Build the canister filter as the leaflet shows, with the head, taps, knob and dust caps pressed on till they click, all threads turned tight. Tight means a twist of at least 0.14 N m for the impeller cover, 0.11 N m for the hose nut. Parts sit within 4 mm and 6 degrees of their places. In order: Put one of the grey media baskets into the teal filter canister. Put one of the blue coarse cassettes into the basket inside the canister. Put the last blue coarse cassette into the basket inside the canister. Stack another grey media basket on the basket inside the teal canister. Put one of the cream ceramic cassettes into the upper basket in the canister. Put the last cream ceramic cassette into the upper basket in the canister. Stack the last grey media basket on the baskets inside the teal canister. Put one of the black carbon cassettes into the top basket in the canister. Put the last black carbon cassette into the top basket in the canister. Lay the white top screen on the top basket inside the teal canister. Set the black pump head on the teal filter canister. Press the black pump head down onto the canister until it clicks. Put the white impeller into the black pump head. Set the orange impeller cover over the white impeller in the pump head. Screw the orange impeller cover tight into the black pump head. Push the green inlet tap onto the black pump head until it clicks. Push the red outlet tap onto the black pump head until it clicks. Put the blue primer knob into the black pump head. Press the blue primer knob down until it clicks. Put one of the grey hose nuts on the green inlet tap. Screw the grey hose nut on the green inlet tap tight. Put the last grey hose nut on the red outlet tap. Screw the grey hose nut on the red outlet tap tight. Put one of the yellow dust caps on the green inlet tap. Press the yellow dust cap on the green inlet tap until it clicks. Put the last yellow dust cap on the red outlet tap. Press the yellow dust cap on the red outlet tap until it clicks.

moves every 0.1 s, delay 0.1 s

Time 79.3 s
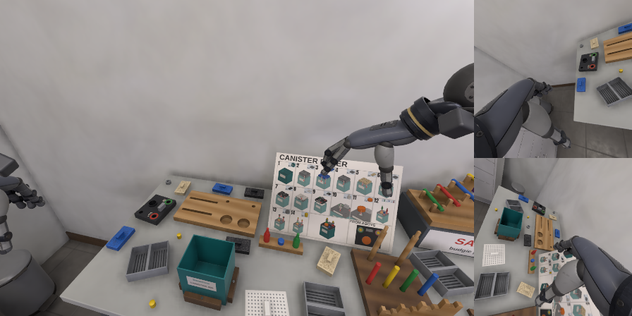C531 R561564339500600500423500564096t515488623i521606624m504606625r487607622l472604602e631543270 L394579323500600500533500405096t515512623i521394624m504394625r487393622l472396602e368573241 E481531

R498500500 L498500499
hold
hold
hold
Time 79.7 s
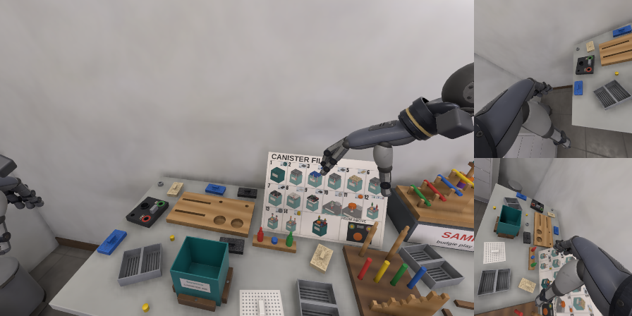C531 R561564339500600500423500564096t515488623i521606624m504606625r487607622l472604602e631544271 L394579323500600500533500405096t515512623i521394624m504394625r487393622l472396602e368573240 E481531

hold
hold
Ri499500500m500496500
Ri498500500m500476497r500484501l500495502
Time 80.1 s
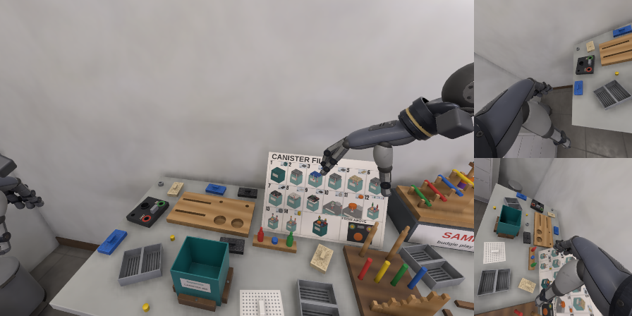C531 R561564339500600500423500564096t515488623i521606624m504606625r487607622l472604602e631544271 L394579323500600500533500405096t515512623i521394624m504394625r487393622l472396602e368573240 E481531

Ri496500500m501449480r500456492l502471507
Ri495500500m502445456r502438465l506442491
Rm502465456r503452448l507441463
Rm501487473r502478457l505466455
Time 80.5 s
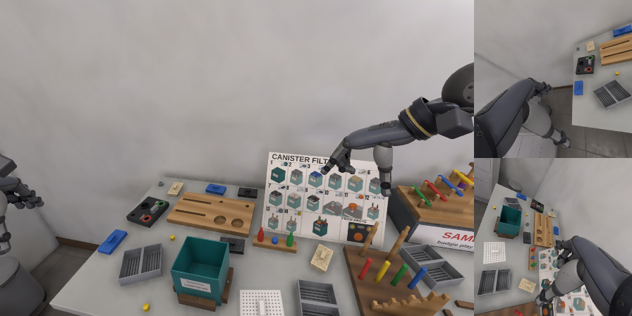C531 R561564339500600500423500564073t515488623i516605624m506546586r489543590l478547594e631544271 L394579323500600500533500405096t515512623i521394624m504394625r487393622l472396602e368573240 E481531

Rl501493468
Rm500499495r500500495l500501489
Rt500502501i500498501r500500496l500501494
R508505501500502500500t500510501i500489501
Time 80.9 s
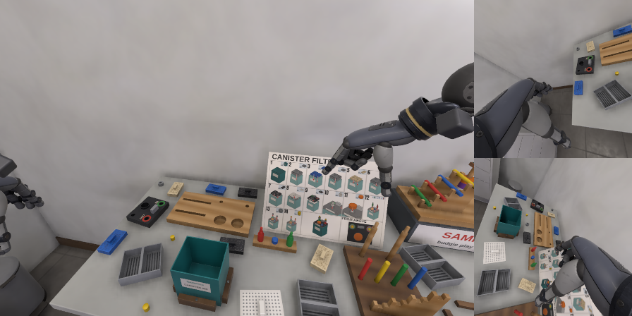C531 R561564339500600500423500564071t515488623i515603625m506544575r490540569l479539562e631544271 L394579323500600500533500405096t515512623i521394624m504394625r487393622l472396602e368573240 E481531

R519511502500505500500t500512501i500488501
R531517503500507500500t500513501i500488500
R539523503500509500500i500490500
R544526504500510500500i500489500
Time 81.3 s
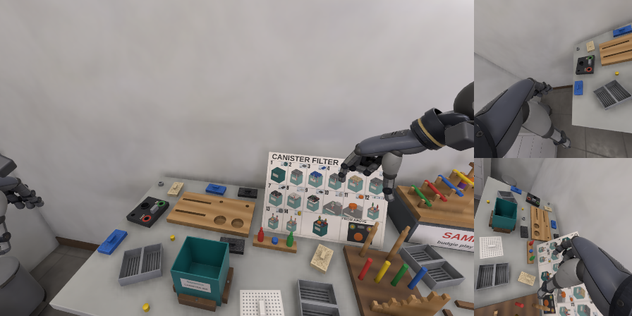C531 R573572341500600499430501571048t515503626i515588626m506544574r490540566l478539559e632538259 L394579323500600500533500405096t515512623i521394624m504394625r487393622l472396602e368573240 E481531

R545526505500510500500t500503498i500489500
R545527506501511500500t500508499i500489500
R545527506501511500500t500510500i500488500
R545527505500510499500t500511500i500488500
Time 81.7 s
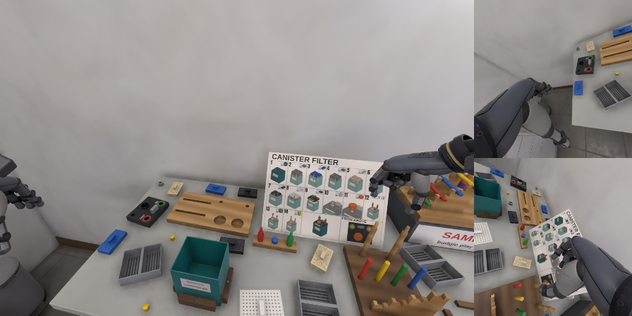C531 R593583343499600500442500581034t515510624i515574626m506544574r490540566l478539559e632536249 L394579323500600500533500405096t515512623i521394624m504394625r487393622l472396602e368573240 E481531

R545527505500510499500t500511500i500494500
R545527505500511499500t500510500i500495500
R545526505500511500500t500510500
R545526505500511500500t500502500i500494499
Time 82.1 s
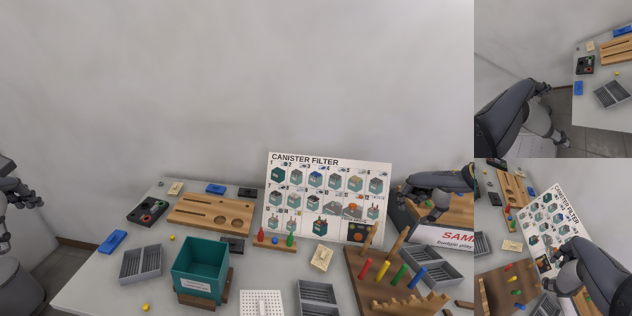C531 R613595345499600500456500590018t515522625i516566626m506543574r490540566l478539559e632537247 L394579323500600500533500405096t515512623i521394624m504394625r487393622l472396602e368573240 E481531

R545527505500511499500t501517495i502481493m500500498r500501498l501500499
R545527506500510499500t500504500i500501500m501500500r500501500l501500500
R544527506500510499500t500513497i501492497m500500499r500500499l501500499
R542531505500510499500t499495502i498511503m500500501r500500501l500500501
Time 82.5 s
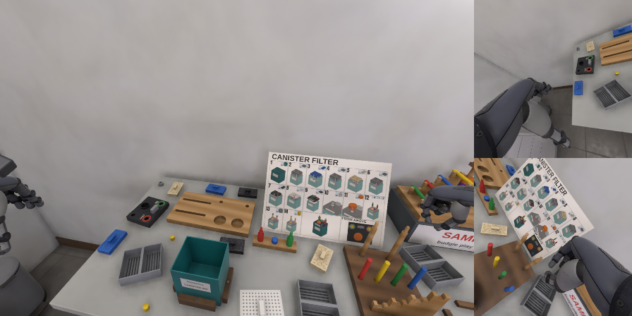C531 R633607348500600500471500596004t516532623i516559624m507544574r490540566l479540559e633541249 L394579323500600500533500405096t515512623i521394624m504394625r487393622l472396602e368573240 E481531

R538535504501509500500t500496501
R531540503501508500500t500494502
R525544503500506499500
R517545502500504499500
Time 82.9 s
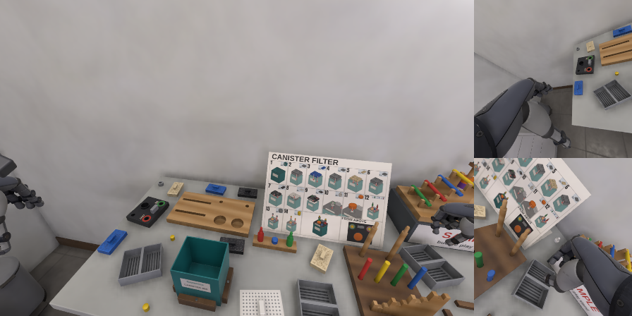C531 R647625349499600500482500598011t515528624i515565625m506544574r490540566l479540560e634548255 L394579323500600500533500405096t515512623i521394624m504394625r487393622l472396602e368573240 E481531

R510543501
R504536501500501499500
R501527500
R500516499
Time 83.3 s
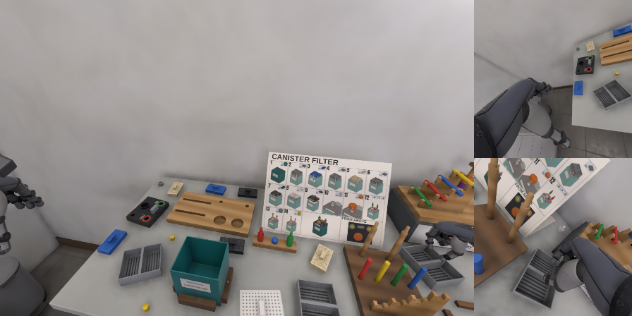C531 R650641350500600500484500599011t515528625i515565625m506544574r490540566l479540560e634554261 L394579323500600500533500405096t515512623i521394624m504394625r487393622l472396602e368573240 E481531

hold
hold
hold
R499512500
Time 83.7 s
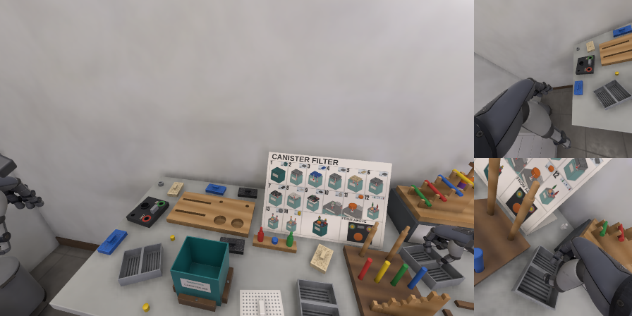C531 R650642350500600500484500599011t515528625i515565625m506544574r490540566l479540560e634554262 L394579323500600500533500405096t515512623i521394624m504394625r487393622l472396602e368573240 E481531

R499524499
R500524500
R501517499500501500500
R500509499
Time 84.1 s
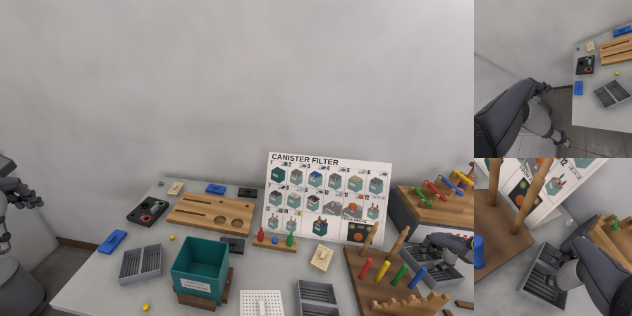C531 R649652349500600500485500599011t515528625i515565625m506544574r490540566l479540560e634558265 L394579323500600500533500405096t515512623i521394624m504394625r487393622l472396602e368573240 E481531

R500502499
hold
hold
Rt500506500i501497500
Ri501496500
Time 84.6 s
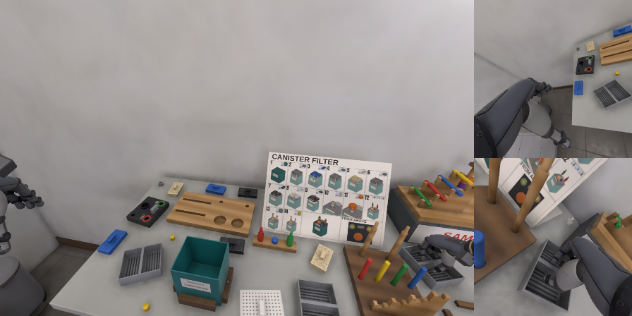C531 R650652349500600500485500599011t515528625i515565625m506544574r490540566l479540560e634558265 L394579323500600500533500405096t515512623i521394624m504394625r487393622l472396602e368573240 E481531

Rt500506500
Rt500505500i500496500
Rt500505500i500496500
Rt500505500i500496500
